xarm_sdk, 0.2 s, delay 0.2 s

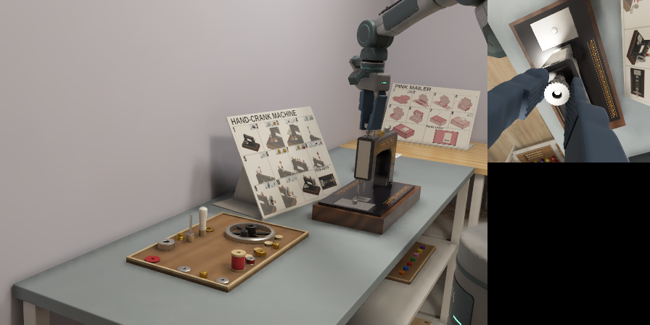R 332 -497 262, 0 1 -100, 48 -88 -1, 24. Base. Camera 498 1157 521, 10 -97 -23, -99 -11 5
arm.set_servo_cartesian([331.9, -496.9, 262.0, -179.5, -0.2, 28.6])
arm.set_gripper_position(224)
base.move(0.0, 0.0, 0.0)

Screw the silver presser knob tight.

arm.set_servo_cartesian([322.0, -497.6, 262.5, -179.8, 0.3, -25.2])
arm.set_gripper_position(178)
